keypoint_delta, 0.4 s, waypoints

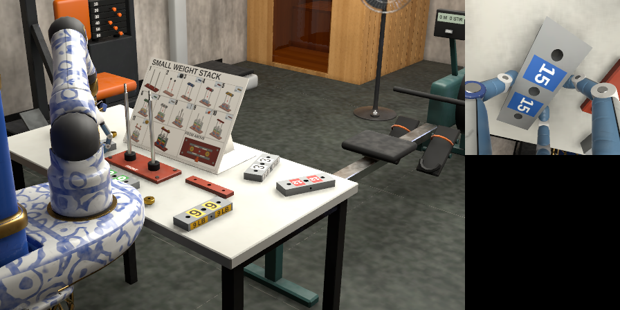R -452 758 1859, 0 100 0, 65 0 -76, 63, tips 0 -46 146, 30 20 145, -31 20 145. Base. Camera 773, 0 39 92, 100 0 0

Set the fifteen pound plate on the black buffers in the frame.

R499486498514501483487501518t500532490i477476487m522476488 B500500500
